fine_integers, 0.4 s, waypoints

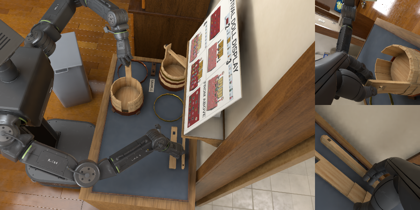R 694 -106 41, 0 0 -100, 100 0 0, 42, tips 12 12 104, 20 66 106, 6 67 105, -8 34 56, -18 33 50. L 436 235 244, 36 -3 -93, 4 100 -1, 2, tips 13 -31 105, 21 -46 105, 6 -45 105, -9 -36 47, -18 -35 43. Base. Camera 571 -463 1183, 2 46 -89, 99 8 6
69372,-10565,4125,22192,22210,-11,4167,1211,1232,10428,2024,6632,10573,551,6685,10526,-816,3352,5573,-1817,3306,5016,43594,23505,24388,515,27676,-270,240,1257,-3080,10514,2062,-4632,10515,578,-4528,10520,-888,-3583,4718,-1831,-3463,4263,0,0,0

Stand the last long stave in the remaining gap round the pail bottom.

69410,-10562,3865,22192,22214,-1,4214,1216,1223,10428,2026,6615,10572,549,6689,10522,-852,3346,5549,-1826,3312,4961,43543,23449,24103,503,27670,-283,0,1298,-4414,10082,1948,-4168,10341,453,-3725,10112,-906,-3606,4709,-1775,-3388,4327,-21,6,0
